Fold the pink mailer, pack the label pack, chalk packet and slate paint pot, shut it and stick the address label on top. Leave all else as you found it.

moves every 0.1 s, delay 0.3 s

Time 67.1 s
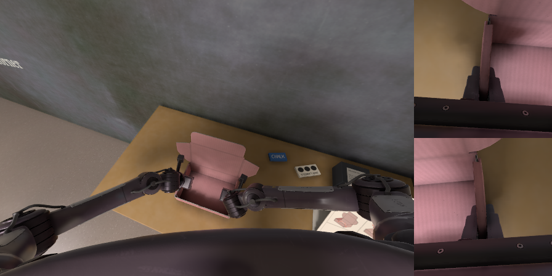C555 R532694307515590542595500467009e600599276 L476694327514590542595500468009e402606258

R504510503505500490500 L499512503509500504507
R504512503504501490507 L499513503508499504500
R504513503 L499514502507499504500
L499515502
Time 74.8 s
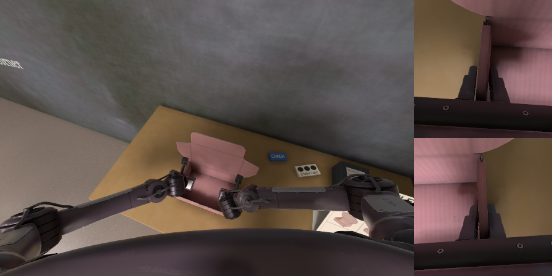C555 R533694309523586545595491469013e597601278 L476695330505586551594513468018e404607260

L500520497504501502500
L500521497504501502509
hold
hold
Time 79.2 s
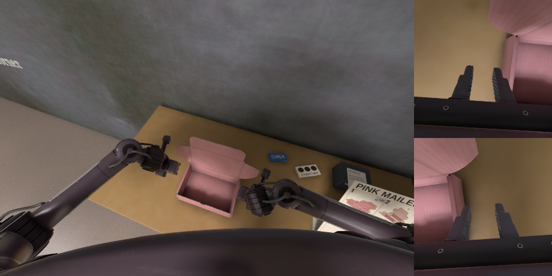C555 R547674300513593533592501462035e615596247 L461671330509595528595500468028e400604256

R541505519498516502507 L489497505
R541506519498516502500 L498499500
R541505519498516502506
R540504519498516502500
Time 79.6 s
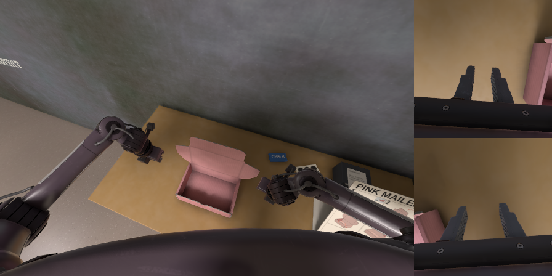C555 R567675305517595528582502443047e620590242 L445667337507598520595500468025e398599262

R540504520498516502507
R539505520498515502500
R539504520499515502506
R539504519499516502500
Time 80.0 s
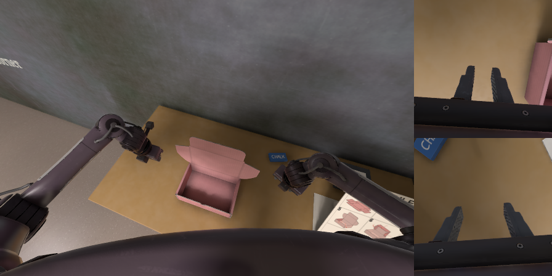C555 R585677314519596520566503425060e620589244 L444667338506598520595500468025e398598263

R540504519498516502506
R539504519498516502500
R539504519498516502507
R539504519498515502500
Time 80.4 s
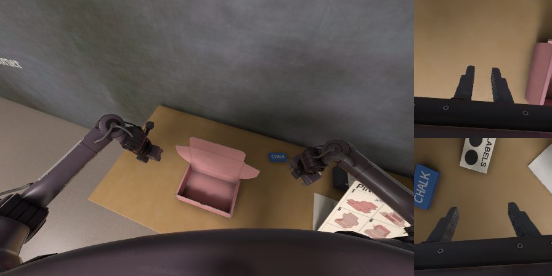C555 R603680323520597513545503411073e619590247 L445667338506598520595500468025e398598262

R539504520499515502500
R526502513499511501500
R510500504
hold
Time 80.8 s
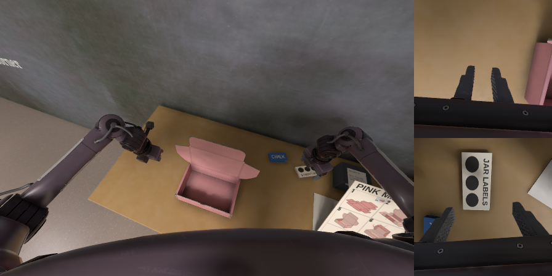C555 R621682333518598505522500403086e615593257 L444667337506598520595500468025e398599262

hold
hold
hold
L499500500
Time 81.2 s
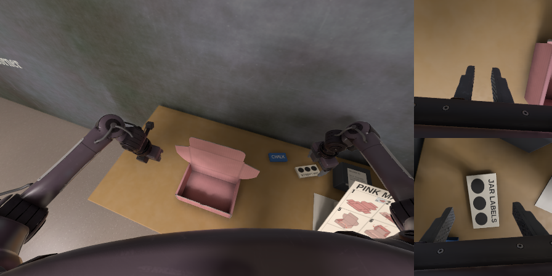C556 R627683336517599502513500401086e613593262 L444667337506598520595500468025e397598262

R499498499 L498500500
R498497499 L498500500
hold
hold
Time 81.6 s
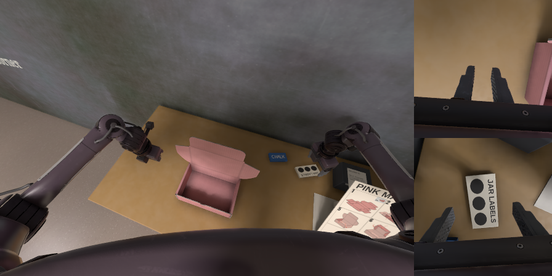C555 R628683336517598502513500401086e613593262 L444667337506598520595500468025e398598262

hold
R499518498
R499537498500499500497
R498538498
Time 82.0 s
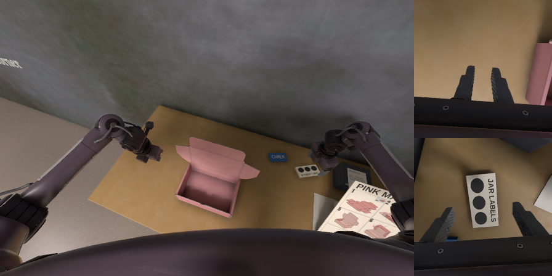C555 R627682336517598502513500401086e613593262 L444667338506598520595500468025e398598262

R499528499501500500500
R499515498
R499503498501500500497
R499498498500500500497
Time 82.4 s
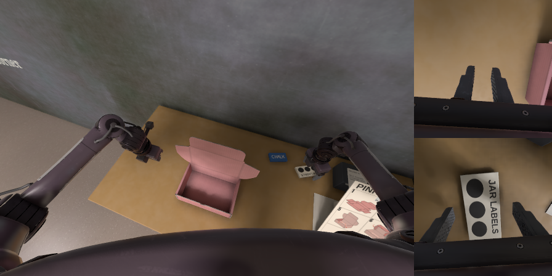C555 R627696336517599502514499401086e609596264 L444667338506598520595500468025e397598262

hold
R499499499
hold
hold
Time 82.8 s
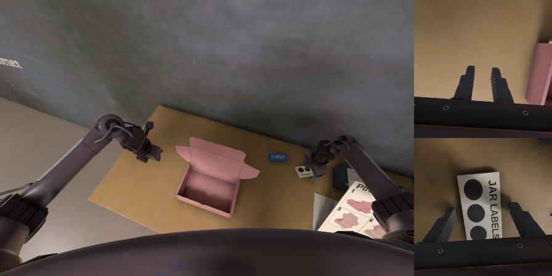C555 R627699336517599502513500401080e608598265 L444667338506598520595500468025e398598262

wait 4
R499498498
hold
hold
hold
R499499499500500500497
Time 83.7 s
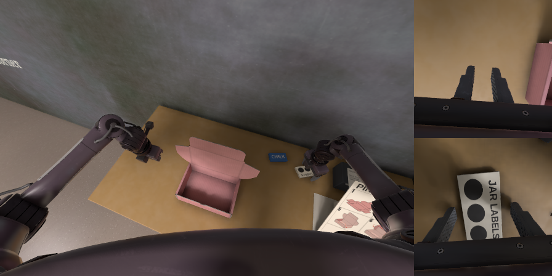C555 R627699336517599502513500401080e608598265 L444667338506598520595500468025e398598262

hold
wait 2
R499499499501500499497
hold
R499499498500500500497
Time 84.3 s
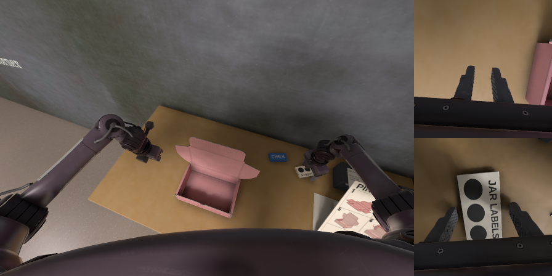C555 R627699336517599502513500401077e608598265 L444667338506598520595500468025e398598262

hold
R499498499500500500497
hold
R500499499500500500497
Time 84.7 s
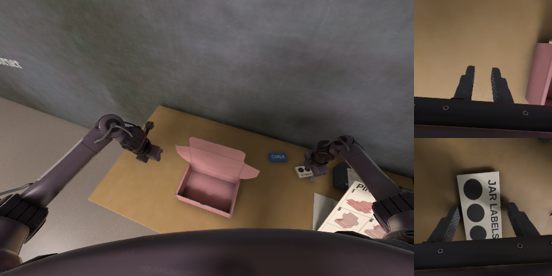C555 R627699336517599502513500401071e608598265 L444667338506598520595500468025e398598262

hold
R499499498500500500497
hold
R499498499
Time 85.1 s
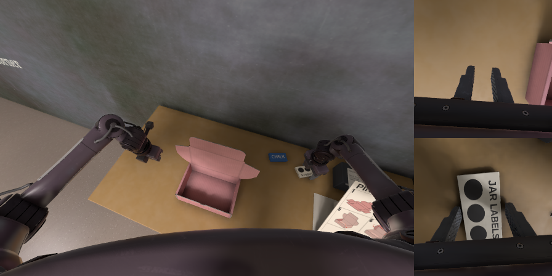C555 R627699336517599502513500401065e608598265 L444667338506598520595500468025e398598262

hold
R499499499500500500497
hold
R499499499500500500497
hold
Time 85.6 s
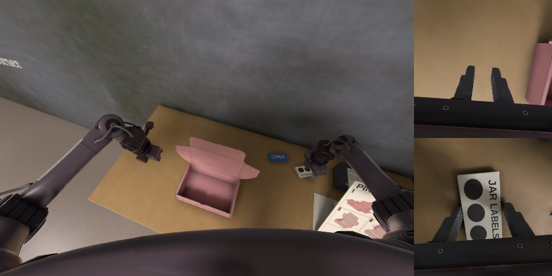C555 R627698336517599502514500401062e608598265 L444667338506598520595500468025e398598262

R499498498501500500497
hold
hold
hold
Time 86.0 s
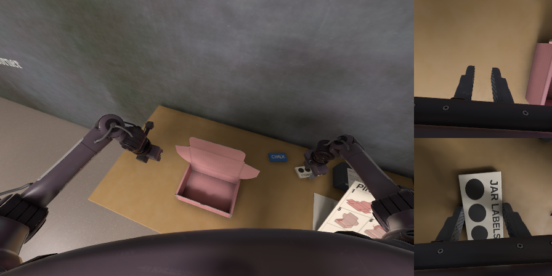C555 R627699336517599502513499401056e608598265 L444667338506598520595500468025e398598262

hold
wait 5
R496479497500499500500
R491461493500498500500
R479465484500495499500e512495479
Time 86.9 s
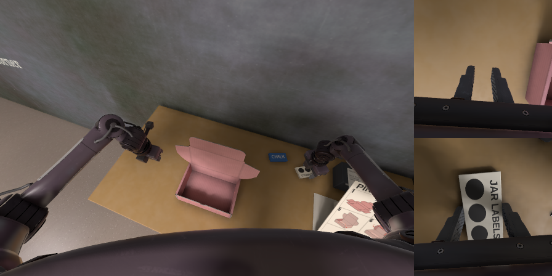C555 R627699336517599503513500401055e608598264 L444667338506598520595500468025e398598262

R466480475500492500500
R461488471500491500500
R460491471499491500500
R460492472499491500500
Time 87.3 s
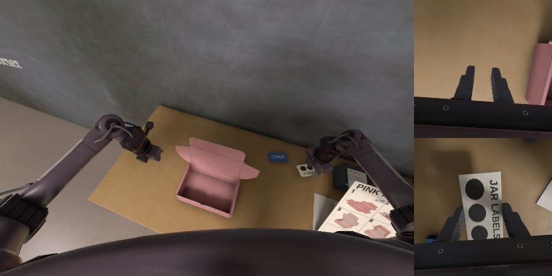C556 R622688332517598503518500402055e613595258 L444667338506598520595500468025e397598262

R459493472500491500500
R460493471500491500500
R460492471500491501500
R460492471500490501500
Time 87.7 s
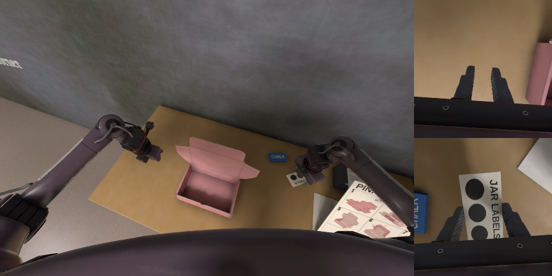C555 R605683321517598505531500405055e617594248 L444667338506598520595500468025e398598263

R460493471499490500500
R460493472499491500500
R460493472500491500500e491512495
R460493472500491500500e492510500
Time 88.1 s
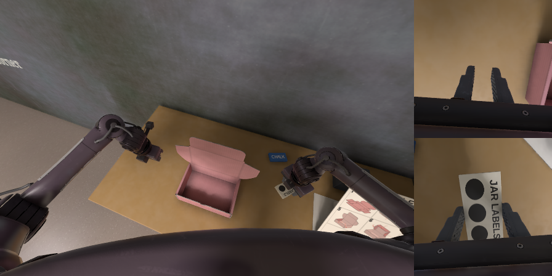C555 R587680308515599508545501410055e618592242 L444667338506598520595500468025e398598263

R459492472500491500500e496505511
R460492473500491500500e495505520
R461494475500491500500e492508525
R466495482500492501500e491502536
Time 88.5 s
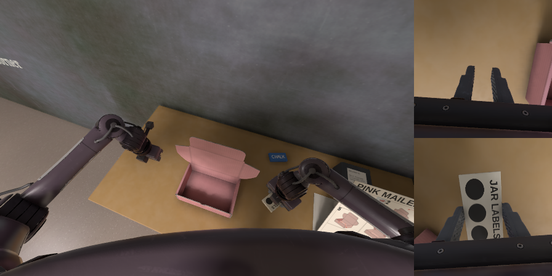C555 R570677296514599510557500418055e616595241 L444667338506598520595500468025e398598263

R474497489499494501500e493493548
R479498493499495500500e491488554
R479498493499495500500e485486555
R474498497499494500500e476487557
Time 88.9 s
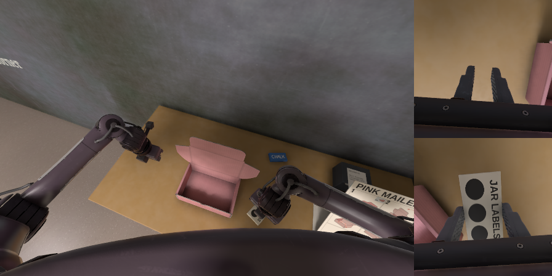C555 R553674286512598512567501426055e614597252 L444667338506598520595500468025e398598263

R470498503500493500500e467488556
R467498507500493500500e462489550
R463500513500492500500e457489544
R459500519500491500500e452486541
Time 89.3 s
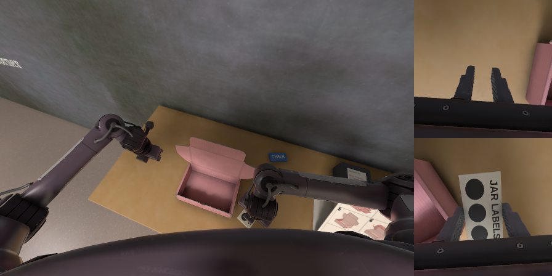C555 R542674284511599512573500432055e607592276 L444667338506598520595500468025e398598263

R457500522500491500500e450481538
R457500522499491500500e450478532
R457500522500490500500e451475527
R457500522500490500500e450473522
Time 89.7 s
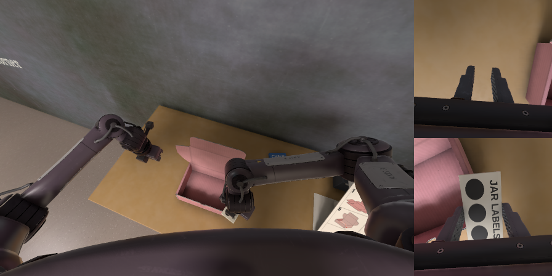C555 R526674290510598514581500441055e588586296 L444667338506598520595500468025e398598262

R458500522500491500500e454479514
R457500522500491501500e460489506
R457500521500491501500
R461500520500491501500
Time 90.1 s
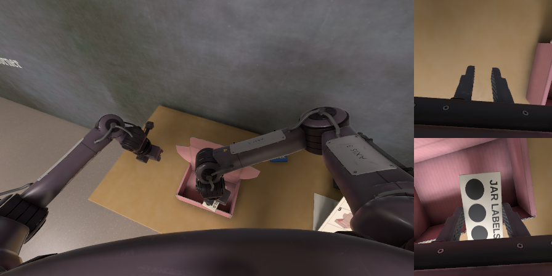C555 R507674300509598515589499454055e566576308 L444667338506598520595500468025e398598262

R477500512
hold
hold
hold
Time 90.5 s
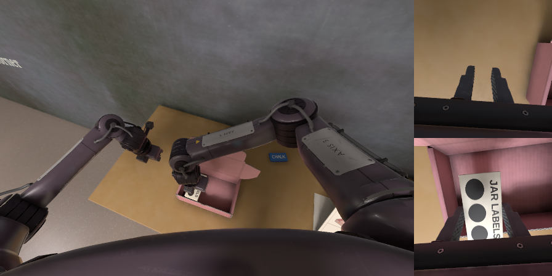C555 R488675310506599516594499467055e549573309 L445667338506598520595500468025e399598262

R501499499
hold
R501509499
R502528499500499500500
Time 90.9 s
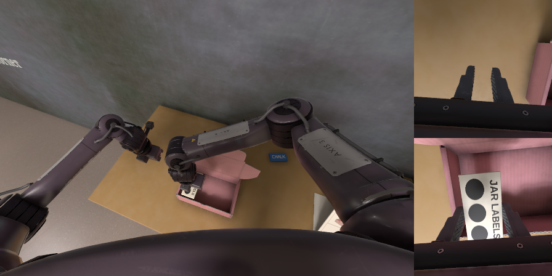C555 R486675311505599516595500468055e548573309 L445667338506598520595500468025e398598262

R502539500
R502540501
R502534501
R502525500
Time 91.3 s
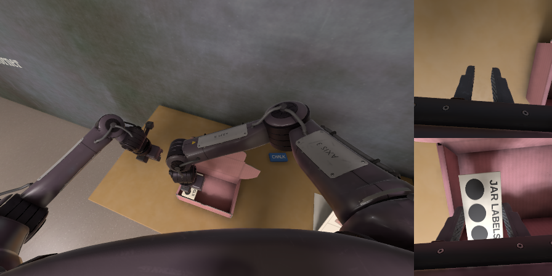C555 R486681311506599516595500468055e547576308 L445667338506598520595500468025e399598262

R501515500
R501506499501500500500
hold
hold
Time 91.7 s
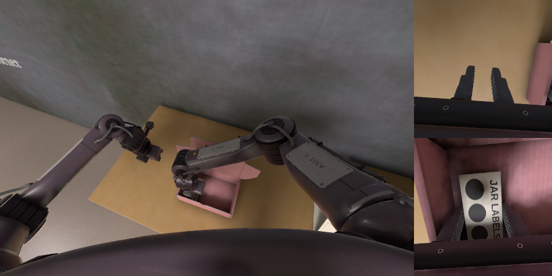C555 R487696312506599516595500468055e544584304 L445667338506598520595500468025e398598262

R501499499500500500507
hold
hold
hold
hold
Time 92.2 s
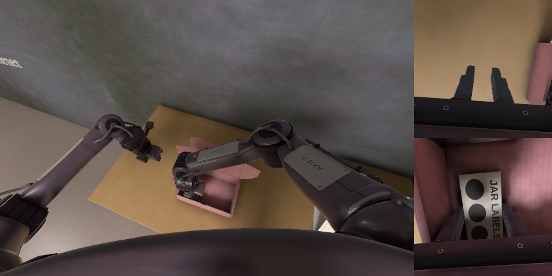C555 R487698312506598516595500468055e543585303 L445667338506598520595500468025e399598262

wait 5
R503500500
hold
hold
hold
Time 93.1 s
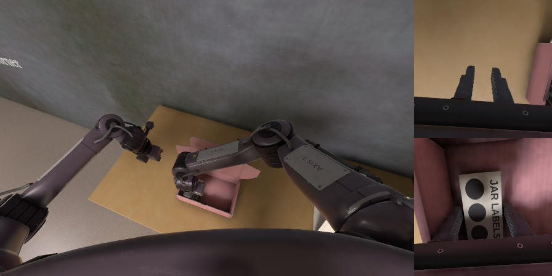C555 R487698312506598516595500468062e543585303 L445667338506598520595500468025e399598262

R501479498
R501459498e509477513
R502452497e509474513
R505455494500501500500e511479510
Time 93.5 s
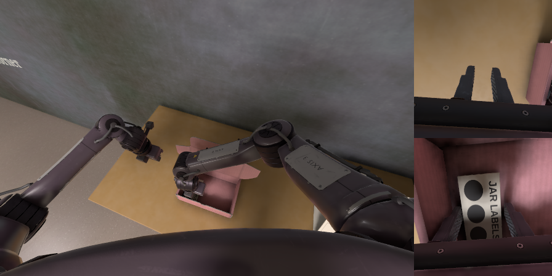C555 R487698312506598516595500468062e543585303 L445667338506598520595500468025e398598262

R517466488500504500500e519485508
R531478483500507500500e527492505
R540489480500509500500e532496502
R543497479500510500503
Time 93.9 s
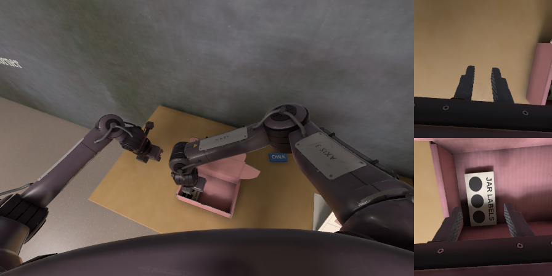C555 R488679311505598516595500468062e549575308 L445667338506598520595500468025e399598262

R544500478499510500500
R544500478499510500500
R543499478500510499500
R543500478500510499500
